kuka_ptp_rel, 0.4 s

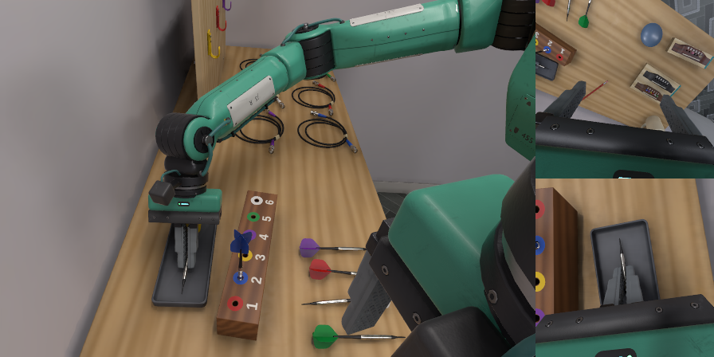R joints 68 29 -76 69 -91 63 -38, 738 -112 801, 13 46 -88, 95 -30 -1, 6. L joints 109 38 -96 86 105 -97 48, 646 223 1097, 0 0 -100, 0 100 0, 110. Torso joints 590. Camera 747 231 1292, -28 -69 -67, -95 31 8

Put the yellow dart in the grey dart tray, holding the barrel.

R: PTP_REL {A1 0.01, A2 -0.05, A3 -0.01, A4 -0.06, A5 0.01, A6 0.03, A7 -0.02}
R: GRIP(21.6)
